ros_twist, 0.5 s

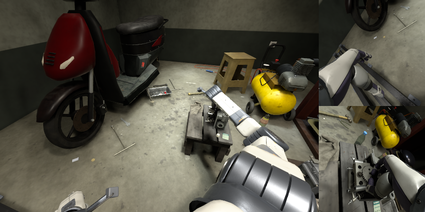R 352 -810 339, -2 -8 -100, -8 -99 8, 3, tips 18 32 106, 19 57 108, 7 45 64, -10 42 57, -22 42 51. L 382 11 347, 0 0 -100, -100 0 0, 96, tips 15 12 123, 21 -106 124, 4 -106 125, -13 -107 122, -28 -104 102. Base. Camera 113 -60 887, 58 -56 -59, -69 -72 0

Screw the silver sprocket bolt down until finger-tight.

right_twist: {linear: {x: 0.002, y: -0.003, z: 0.001}, angular: {x: 0.00, y: 0.07, z: 0.82}}
right_gripper: {position: 0.007}
right_thumb: {thumb_x: 0.001, thumb_y: 0.001, thumb_z: -0.002}
right_index: {index_x: 0.000, index_y: 0.006, index_z: -0.001}
right_middle: {middle_x: 0.000, middle_y: -0.001, middle_z: 0.005}
right_ring: {ring_x: 0.000, ring_y: -0.001, ring_z: 0.005}
right_little: {little_x: 0.000, little_y: 0.000, little_z: 0.000}
left_twist: {linear: {x: 0.000, y: 0.000, z: 0.000}, angular: {x: 0.00, y: 0.00, z: 0.00}}
left_gripper: {position: 0.096}
left_thumb: {thumb_x: 0.000, thumb_y: 0.000, thumb_z: 0.000}
left_index: {index_x: 0.000, index_y: 0.000, index_z: 0.000}
left_middle: {middle_x: 0.000, middle_y: 0.000, middle_z: 0.000}
left_ring: {ring_x: 0.000, ring_y: 0.000, ring_z: 0.000}
left_little: {little_x: 0.000, little_y: 0.000, little_z: 0.000}
cmd_vel: {linear: {x: 0.000, y: 0.000}, angular: {z: 0.000}}
